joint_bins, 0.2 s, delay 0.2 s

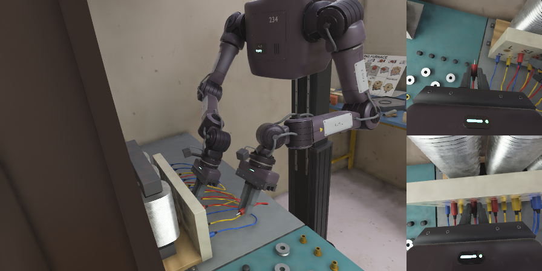R joints 35 5 -67 71 -16 -71 88, 542 55 953, 50 -7 -86, -14 -99 -1, 13. L joints -11 13 2 111 -28 -67 34, 490 249 1002, 50 1 -87, 1 -100 0, 13. Torso joints 941. Base. Camera 874 733 1485, -46 -80 -38, -83 54 -12

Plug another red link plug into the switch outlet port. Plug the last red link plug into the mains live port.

125 131 130 139 126 121 128 66 130 128 125 127 128 128 127 1 128 128 128 128
